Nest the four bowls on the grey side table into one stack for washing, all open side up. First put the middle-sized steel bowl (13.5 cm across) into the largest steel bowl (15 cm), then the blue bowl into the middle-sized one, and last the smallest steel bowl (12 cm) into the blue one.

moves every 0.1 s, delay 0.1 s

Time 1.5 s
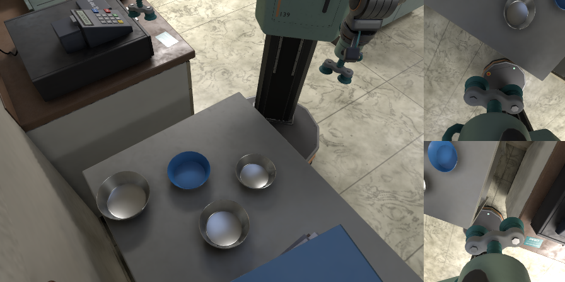C556 R455620436503600492407505535040e516555476 L572629392493600499421495561040e633566436

hold
R500502500 L500502500
R500509500e500509500 L500509500e500509500
R500517500e500518500 L500518500e500518500
R500523500e501522499 L500524500e501522499
R500525500e501521497 L500524500e502522498
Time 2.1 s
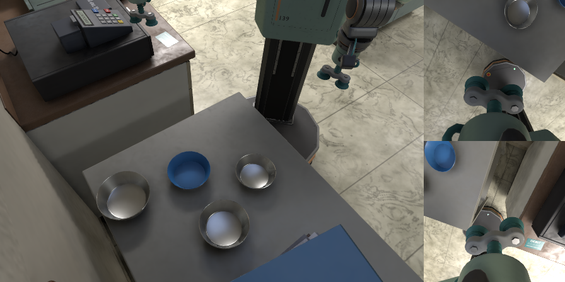C556 R455625436503600492407505535040e516559476 L572634392493600499421495561040e633570436

R500522500e501520499 L500521500e501521499
R500520500e500520500 L501520500e500520500
R500518501e500519501 L501518500e500519501
R500512501e499517504 L500512500e498516504
R500504500e499509504 Le498508503
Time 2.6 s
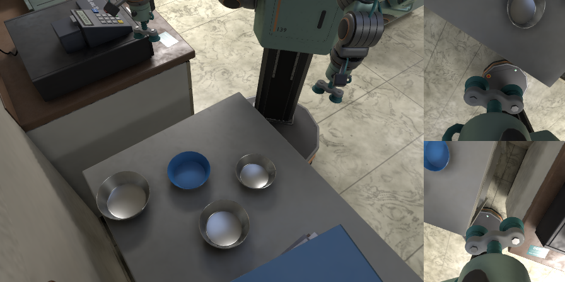C556 R454637436503600492407505535040e516570475 L572646392493600499421495561040e634582435

L500500501
hold
hold
hold
hold
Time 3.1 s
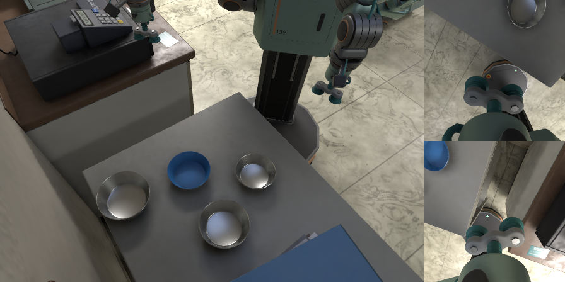C556 R455637436503600492407505535040e516573476 L572646392493600499421495561040e633584436

Re499497506
Re498494512
R502501498499500500500e500494512
R507505489497500502500e506497506
R512510479494499503500
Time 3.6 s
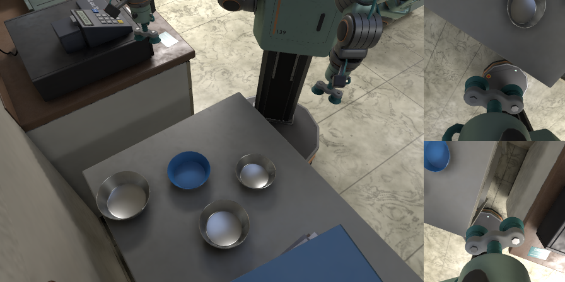C556 R455638435503600490407506535040e515571480 L572646392493600499421495561040e633584436

R518514468490498505500
R522518460487499506500
R524519458486499507500
R524519458486498507500
R523519458486498507500e518506494
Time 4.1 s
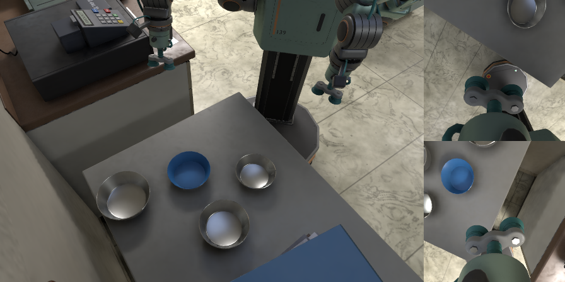C556 R466647416493595470405503532040e527574474 L572646392493600499421495561040e633584436

R523520457486499506500e508500502
R523520458488499505500e503501499
R523520458490498505500e500504493
R523521458493498503500e497507488
R523522458495498502500e493510484
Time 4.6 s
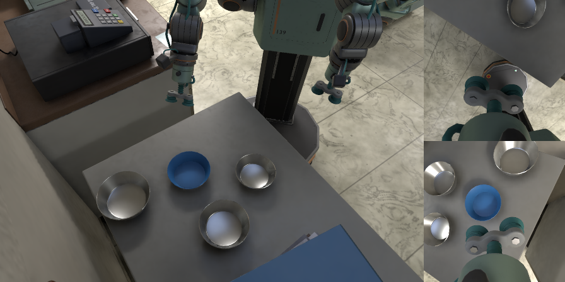C556 R481660390486585450404500528040e531577470 L572646392493600499421495561040e633584436

R522524459497498501500e496515478
R522524460499498500500e493517476
R522525460500498500500e491519476
R521526460500498500500
R521527460501498500500
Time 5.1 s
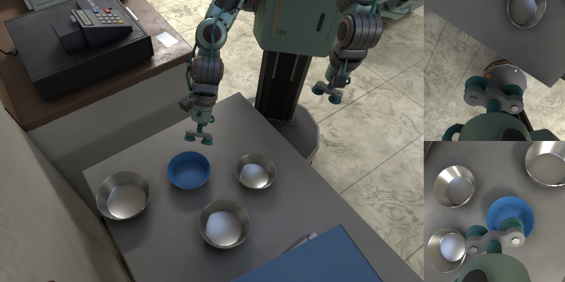C556 R492672370487584448403500524040e528585460 L572646392493600499421495561040e633584436

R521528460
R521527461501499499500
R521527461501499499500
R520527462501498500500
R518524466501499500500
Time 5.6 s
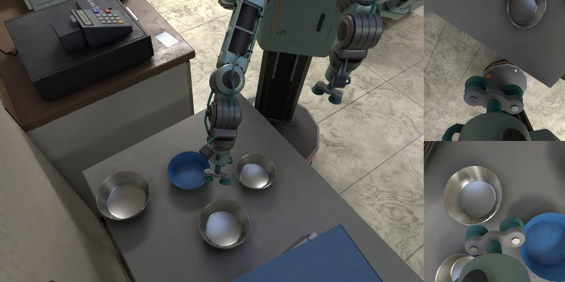C556 R505689347489586450402500521040e527607441 L572646392493600499421495561040e633584436

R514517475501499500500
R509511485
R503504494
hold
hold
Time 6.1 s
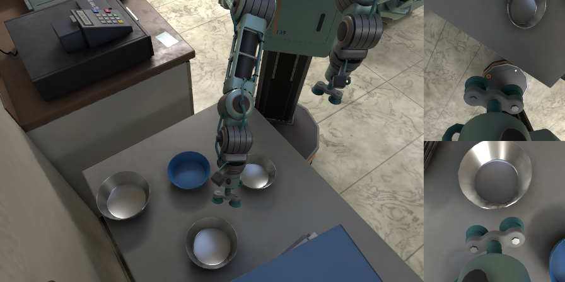C556 R510694339490587451402499520040e526616437 L572646392493600499421495561040e633584436

hold
hold
R495501492497501500500
R490501483494501501500
R486502476491501502500
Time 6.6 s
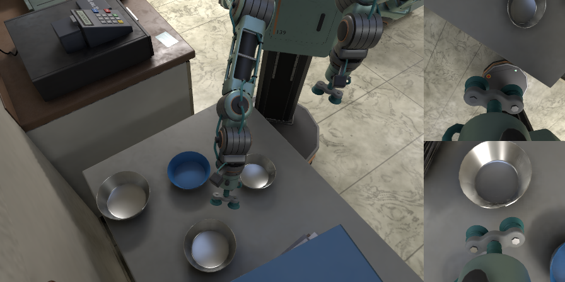C556 R508694337489585448402500521040e526617436 L572646392493600499421495561040e633584436

R484503471489502503500
R485507472490502503500
R489513477493501501500
R492517481
R495519485
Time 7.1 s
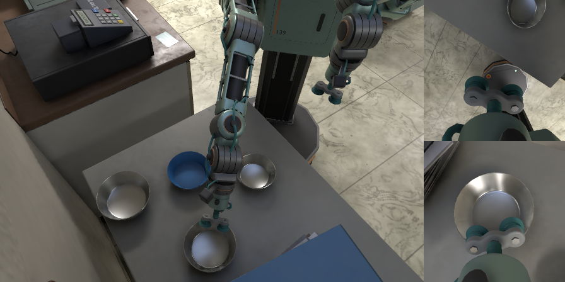C556 R502699323485576437403500523040e520632431 L572646392493600499421495561040e633584436

R497517489
R498512493
R500507501502500500500
R503504510506500499500
R506502519510500497500
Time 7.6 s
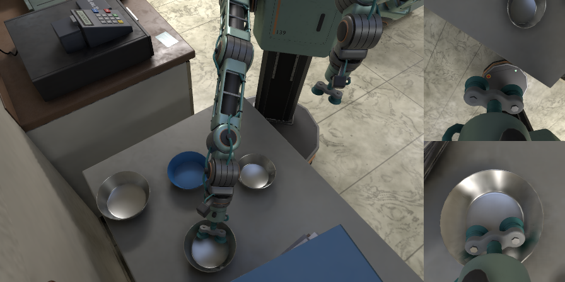C556 R500706320485578439403500523040e515647429 L572646392493600499421495561040e633584436

R507503526514500496500
R508505529516500496500
R508505529516500496500
R507505527516500496500
R506504525515500497500
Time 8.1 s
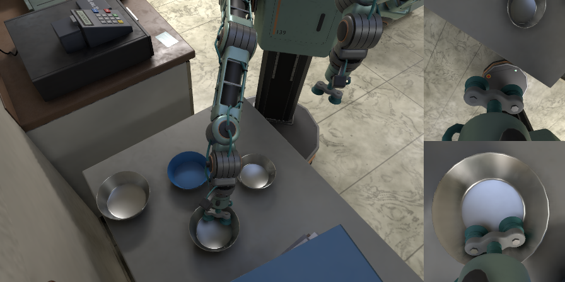C556 R504708334491592462403500523040e517637430 L572646392493600499421495561040e633584436

R504503518510500498500
R503502509506500498460
R499503498
R497506490500500500500
R497509490
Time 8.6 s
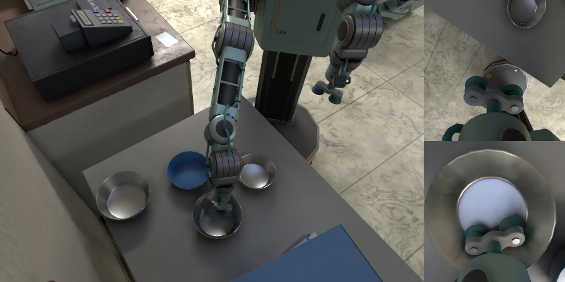C556 R505710339494597475403500523000e515637430 L572646392493600499421495561040e633584436

R498510494
R499506497
hold
hold
R496494501
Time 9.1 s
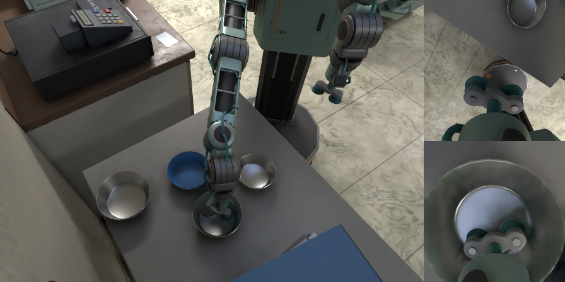C556 R505712337494597475403500523000e512646429 L572646392493600499421495561040e633584436

R490482503498502500500
R482468506497503501500
R474462509497504501500
R466466509497506501500
R458475508497507501500
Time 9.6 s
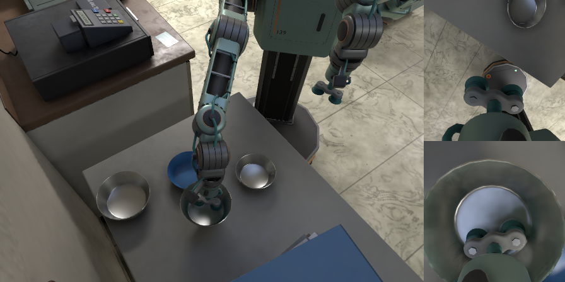C556 R495699340492596473404499528000e511632431 L572646392493600499421495561040e633584436

R453486507497508501500
R451494507497508501500
R450498506496508502500
R449499506496509502500
R451500506496509502500
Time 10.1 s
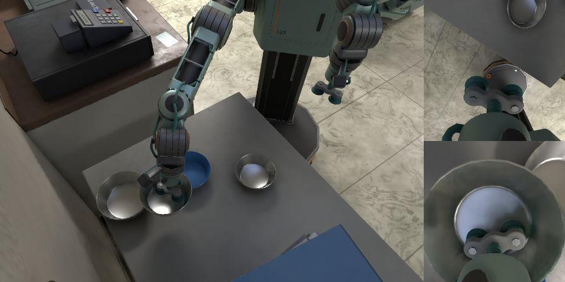C556 R468693344486595471409499542000e500627434 L572646392493600499421495561040e633584436

R452502506496508502500
R454504506497506502500
R458506506497505501500
R466507504497505501500
R474506503
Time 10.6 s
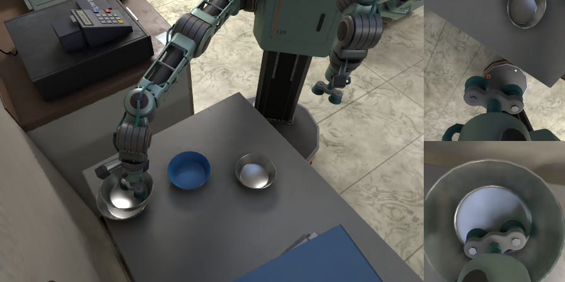C556 R443695347481593469415500553000e486636437 L572646392493600499421495561040e633584436

R486503502
R496501500498501501500
hold
hold
hold
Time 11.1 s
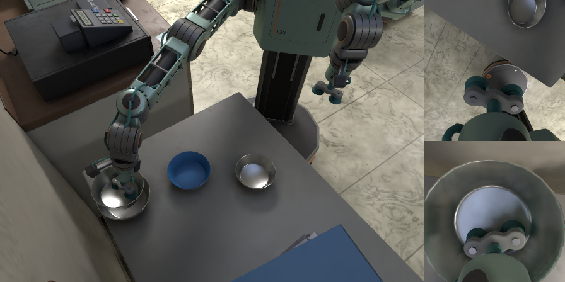C556 R439697348480593469416500555000e481640438 L572646392493600499421495561040e633584436

hold
R499500498
R499499497
R499500498
hold
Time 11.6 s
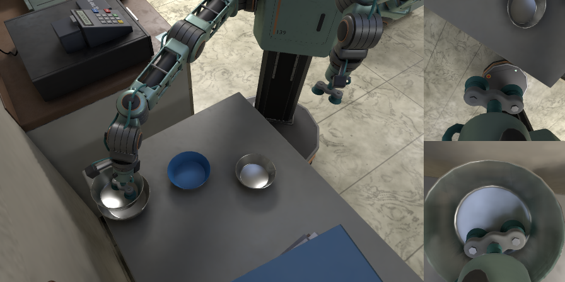C556 R438697348480593469416500555000e481641438 L572646392493600499421495561040e633584436

hold
hold
R501510501500500500500
R502521504501500499500
R501527504501500499500
R501527504501501499500
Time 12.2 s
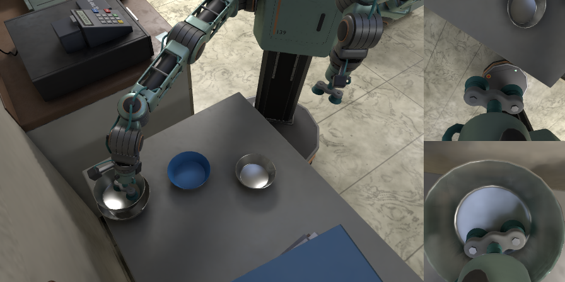C556 R439702349481593470416500555000e481643438 L572646392493600499421495561040e633584436

R504519508502502498500
R507508513504502497500
R508501516505503497500
R508501516505503497500
R505504509503502498500
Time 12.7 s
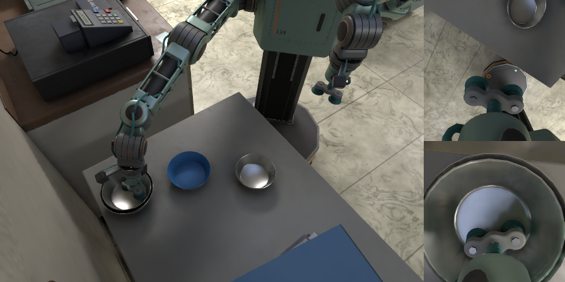C556 R442710355485596478418500557000e482641437 L572646392493600499421495561040e633584436

R500507501
hold
R499504499
hold
hold
R499505499500500500530
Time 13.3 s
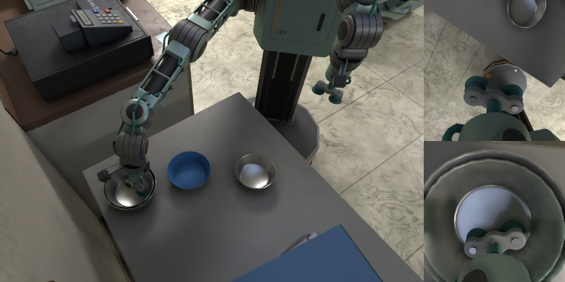C556 R443711357486597482419500559000e483641437 L572646392493600499421495561040e633584436

hold
hold
R499504499
hold
hold
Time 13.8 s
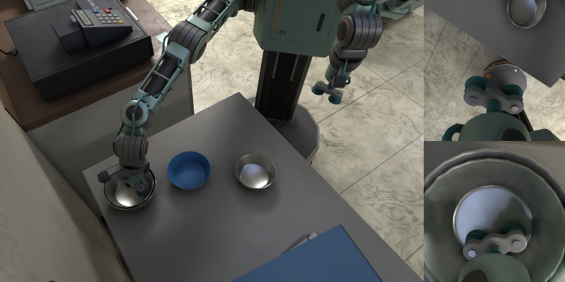C556 R443712357487597482419500559040e482641437 L572646392493600499421495561040e633584436

R500497500
R500488501
R501474501500500500500
R503461503
R509457504497500501500
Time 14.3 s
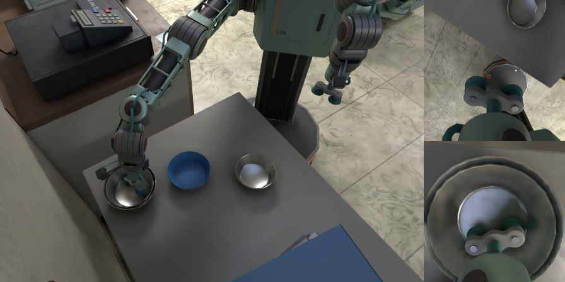C556 R443704357487597482419500559040e484633438 L572647392493600499421495561040e633584436

R516461506493499504500
R522472508490499507500e541444507
R525484508488499509500e546454507
R529495509488499510500e549467506
R532502511488499510500
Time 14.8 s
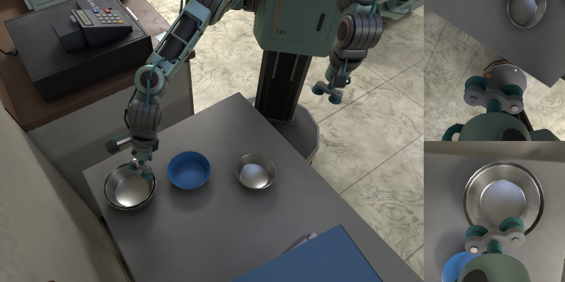C556 R452689360478592467418501557040e500610441 L572646392493600499421495561040e633584436

R537507512492498507500
R542511513498497502500
R541515512504498497500
R538518511510498494500
R531516508511498493500
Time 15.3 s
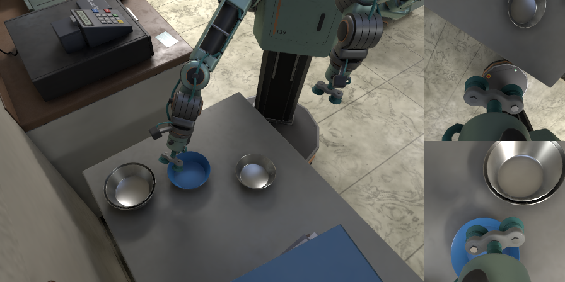C556 R473693367472586457416500554040e522602444 L572646392493600499421495561040e633584436

R522511505508499494500
R512506503504500497500
R504502502502500499500
hold
R500500500
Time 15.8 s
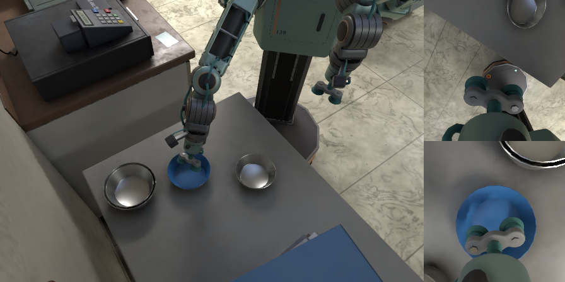C556 R483698370480593468415500553040e524603443 L572646392493600499421495561040e633584436

hold
hold
hold
R501499502
hold
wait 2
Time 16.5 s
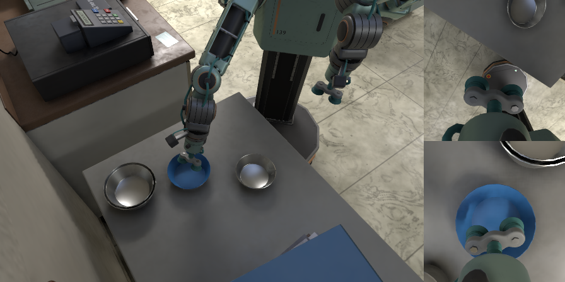C556 R483698371480593468415500553040e524603444 L572646392493600499421495561040e633584436

R499507499502500498460
R499515498504500497500
R498522497506500496500
R497524496507500496500
R497521496505499497500
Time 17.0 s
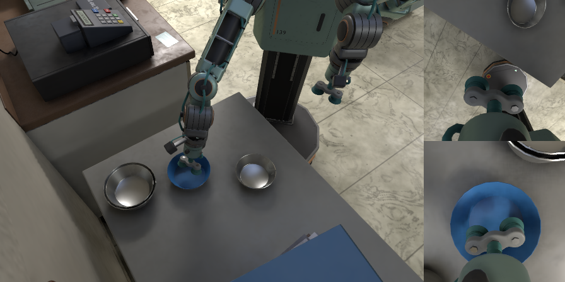C556 R483704370484595474415500553000e520607441 L572646392493600499421495561040e633584436

R497515496
R498511496
R498509497
R499506499
hold
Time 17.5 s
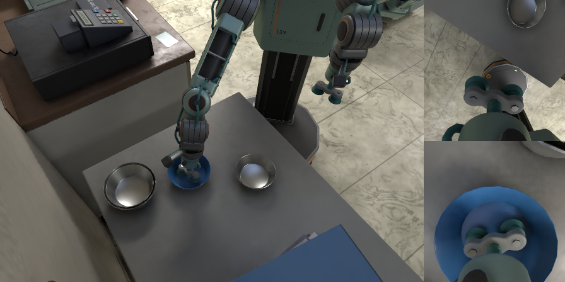C556 R482712368486597478415500552000e516615437 L572646392493600499421495561040e633584436

hold
hold
R497490499
R493478498499501501500
R486466495
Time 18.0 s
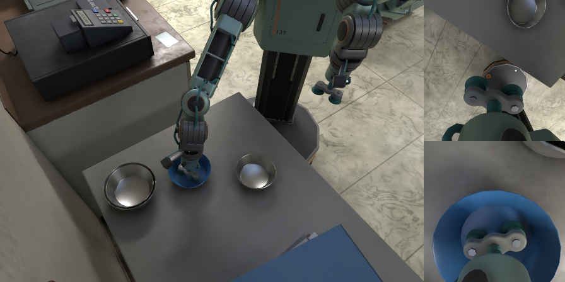C556 R481711367487597479415500552000e515614437 L572646392493600499421495561040e633584436

R478460493498501501500
R467467489498502501500
R458479486499503501500
R453492484499503500500
R452499483498503501500
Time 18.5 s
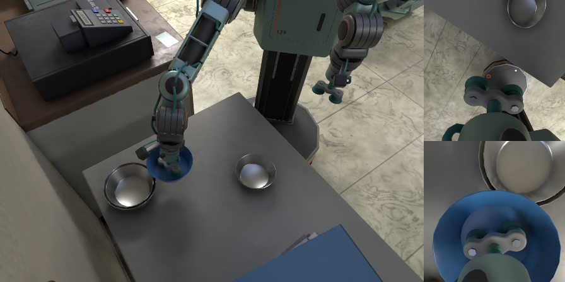C556 R467694362486597479416499555000e505612440 L572646392493600499421495561040e633584436

R454504484498502501500
R459506485498501501500
R466507487498501501500
R474506490498501501500
R485503494
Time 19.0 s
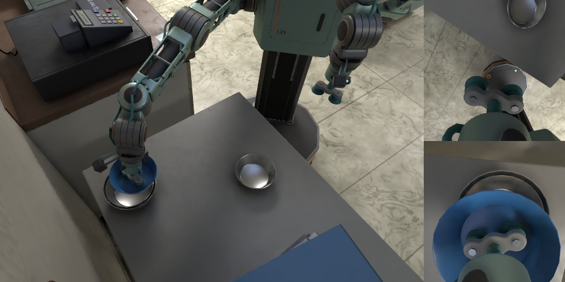C556 R443696354486597480419500558000e483634438 L572646392493600499421495561040e633584436

hold
hold
hold
hold
R498501498498500502500
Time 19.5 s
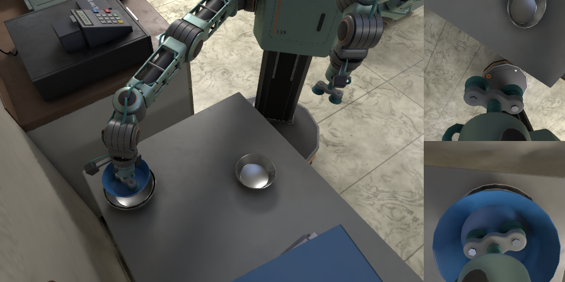C556 R440696353485597479419500559000e479641439 L572646392493600499421495561040e633584436

R499505499
R500512499499500501500
R500519499
R499522499e499514497
R499520499e499513499
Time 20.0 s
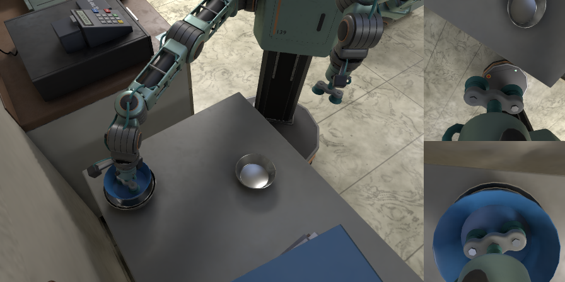C556 R440702353484596479419500559000e480643438 L572646392493600499421495561040e633584436

R499514499e500508499
R499508499e501503499
Re501500499
Re501499499
R499503498e501500499
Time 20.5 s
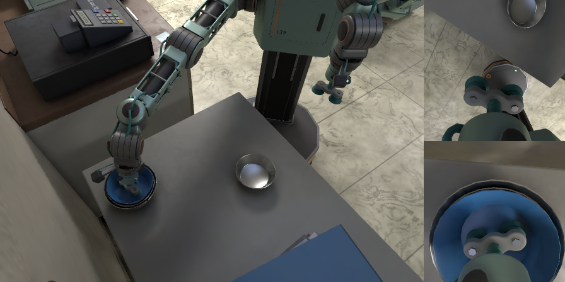C556 R440708353484596479419500559000e479647438 L572646392493600499421495561040e633584436

Re501500498
Re502498499
Re502498500
Re501500499
Re501500499
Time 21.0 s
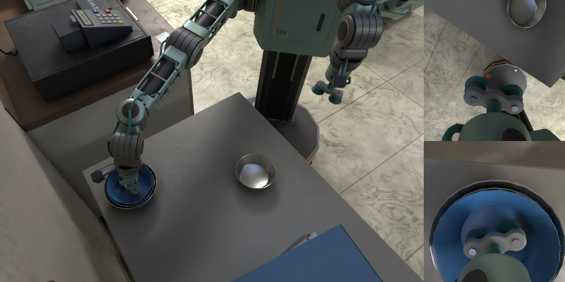C556 R440708353485596479419500558000e479647438 L572646392493600499421495561040e633584436

Re502497499
Re502497499
Re502498499
Re502498498
Re501500499
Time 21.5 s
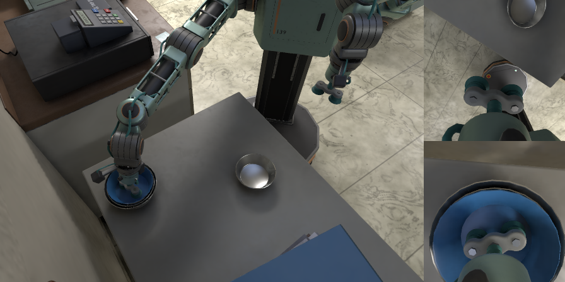C556 R440708353485596479419500558000e479647438 L572646392493600499421495561040e633584436

Re501499498
Re502497499
Re501499498
Re501500500
Re502498499
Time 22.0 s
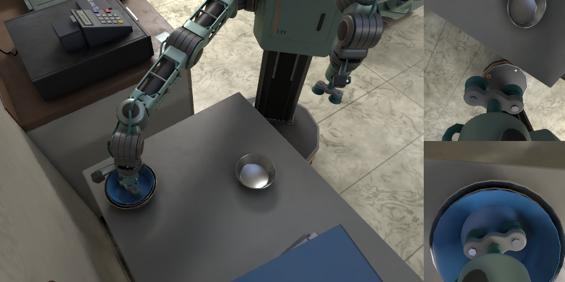C556 R440708353485596479419500558000e479648438 L572646392493600499421495561040e633584436

Re502497499
Re501499498
Re501499498
Re501499498
Re501499498
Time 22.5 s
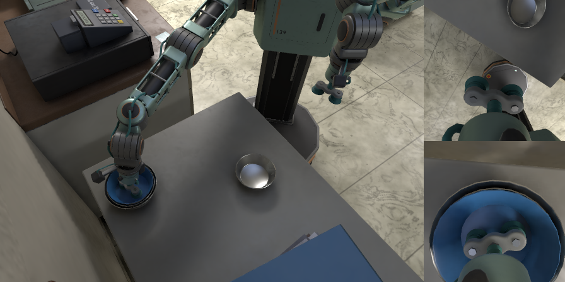C556 R440708353485596479419500558000e479648438 L572646392493600499421495561040e633584436

Re501499498
R498503499500500500530e502498499
hold
hold
hold
R499502498
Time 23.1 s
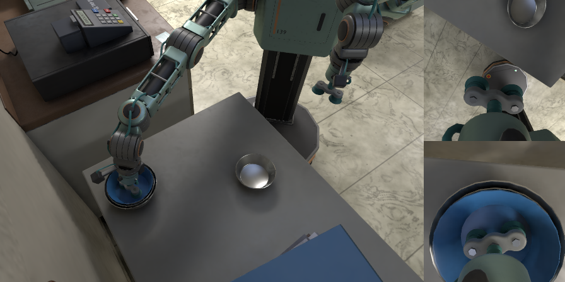C556 R440708353485597479419500558040e480647438 L572646392493600499421495561040e633584436

hold
hold
Re502497500
hold
R500494501
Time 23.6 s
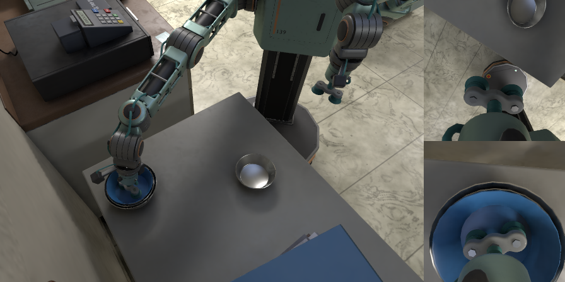C556 R440708353485596479419500559040e480646438 L572646392493600499421495561040e633584436

R501483502
R505468503499500501500
R510455505498499501500
R520457506495498503500e524437508
R531469507491496506500e537434510
